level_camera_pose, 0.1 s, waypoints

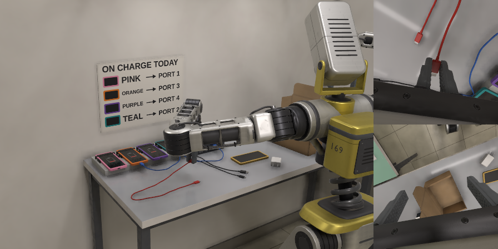R 635 379 1528, 0 100 0, -91 0 -42, 110. L 29 621 1356, 0 100 0, -78 0 63, 15. Base. Camera 1518, 1 33 94, 100 -2 0
R659595632500600500409500458110 L507655589500600500422500563015 B500500500

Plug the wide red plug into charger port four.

L523653610500600500404500529000
